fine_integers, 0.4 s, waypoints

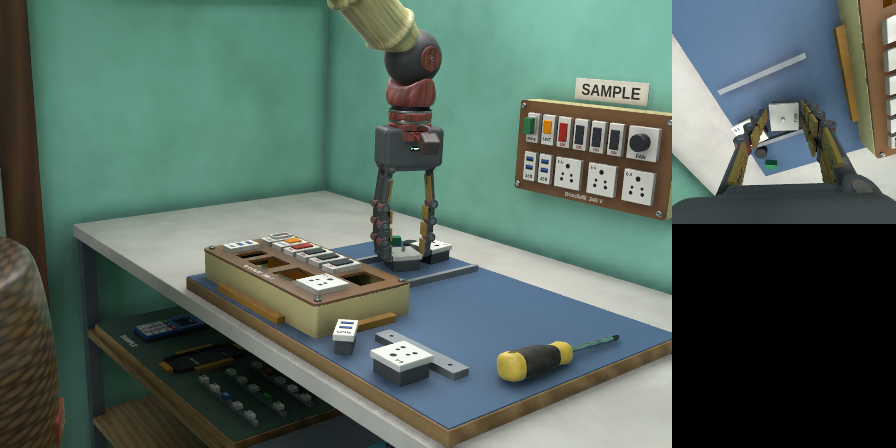R 682 256 60, 0 0 -100, -100 -7 0, 55. Camera 304 -818 380, 24 94 -25, 97 -24 2
68232,25619,5970,-22937,21455,45,5477

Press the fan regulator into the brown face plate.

68229,25671,5968,-22949,21467,49,3777
